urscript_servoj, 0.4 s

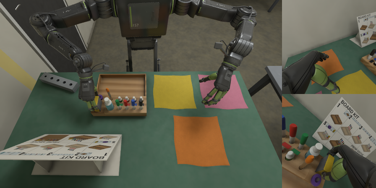R joints 93 65 -104 115 53 -58 64, 502 -276 107, 1 0 -100, 100 -1 1, 57, tips 15 11 124, 24 83 125, 7 83 125, -10 43 56, -22 41 51. L joints 78 69 -72 102 -88 53 -147, 522 257 203, -5 -46 -89, -99 11 0, 96, tips 15 12 123, 21 -106 124, 4 -106 125, -13 -107 122, -28 -104 102. Torso joints 397. Base. Camera 858 -33 760, -51 0 -86, 4 100 -2
servoj([1.6212, 1.1305, -1.8114, 2.0003, 0.9173, -1.0144, 1.1104]) # right
rq_move(103) # right
set_thumb([0.015, 0.011, 0.124]) # right
set_index([0.024, 0.083, 0.125]) # right
set_middle([0.007, 0.083, 0.125]) # right
set_ring([-0.010, 0.043, 0.056]) # right
set_little([-0.022, 0.041, 0.051]) # right
servoj([1.3642, 1.2012, -1.2606, 1.7744, -1.5282, 0.9183, -2.5618]) # left
rq_move(0) # left
set_thumb([0.015, 0.012, 0.123]) # left
set_index([0.021, -0.106, 0.124]) # left
set_middle([0.004, -0.106, 0.125]) # left
set_ring([-0.013, -0.107, 0.122]) # left
set_little([-0.028, -0.104, 0.102]) # left
set_torso([0.397])
set_base([0.000, 0.000, 0.0000])

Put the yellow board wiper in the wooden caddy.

rq_move(74) # right
set_thumb([0.015, 0.003, 0.125]) # right
set_index([0.024, 0.090, 0.126]) # right
set_middle([0.007, 0.090, 0.125]) # right
set_ring([-0.010, 0.042, 0.056]) # right
set_little([-0.022, 0.041, 0.052]) # right
set_base([0.000, 0.000, 0.0003])
